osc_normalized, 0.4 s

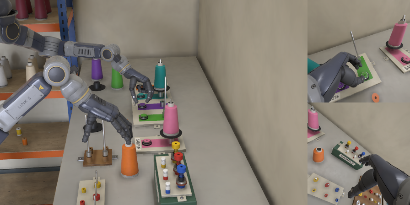R 477 -405 1087, 0 0 -100, 100 -1 0, 96, tips 15 -12 123, 21 106 124, 4 106 125, -13 107 122, -28 104 102. L 603 195 928, 3 -43 -90, -100 0 -4, 28, tips 15 -25 124, 24 -69 126, 7 -69 125, -10 -41 64, -22 -39 59. Base. Camera 530 -1515 1693, 6 91 -41, 100 -8 -1

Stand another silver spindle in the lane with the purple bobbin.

[0.002, -0.002, -0.002, 0.000, 0.000, 0.000, -1.00, 0.000, 0.000, 0.000, 0.000, 0.000, 0.000, 0.000, 0.000, 0.000, 0.000, 0.000, 0.000, 0.000, 0.000, 0.000, -0.357, -0.447, -0.001, -0.032, 0.012, -0.009, 0.41, 0.000, 0.000, 0.000, 0.000, 0.000, 0.000, 0.000, 0.000, 0.000, 0.000, 0.007, 0.013, 0.000, 0.000, 0.000, 0.000, 0.000, 0.000]
